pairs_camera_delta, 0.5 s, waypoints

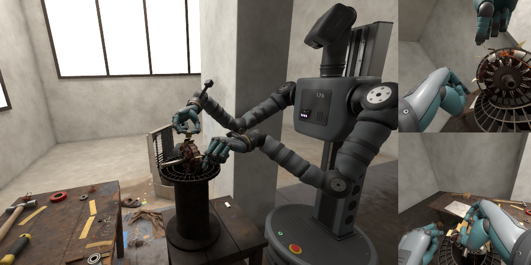R -33 9 632, 24 84 -48, -88 -1 -47, 8, tips 18 30 107, 18 62 108, 6 44 65, -10 43 58, -22 42 52. L 21 100 570, -60 76 -24, 55 62 56, 0, tips 21 -44 80, 18 -47 124, 6 -44 75, -10 -40 66, -22 -39 60. Camera 935, -3 -96 -28

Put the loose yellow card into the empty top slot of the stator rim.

R: position x=+1 y=+1 z=-1 grip=-8 thumb thumb_x=-1 thumb_y=+2 thumb_z=-2 index index_x=+1 index_y=-5 index_z=-2 middle middle_x=+0 middle_y=+0 middle_z=+0 ring ring_x=+0 ring_y=+0 ring_z=+0 little little_x=+1 little_y=+0 little_z=+0 | L: position x=+0 y=+0 z=-1 thumb thumb_x=+1 thumb_y=+0 thumb_z=+0 index index_x=+0 index_y=+0 index_z=+0 middle middle_x=+0 middle_y=+0 middle_z=+1 ring ring_x=+0 ring_y=+0 ring_z=+0 little little_x=+0 little_y=+0 little_z=+0
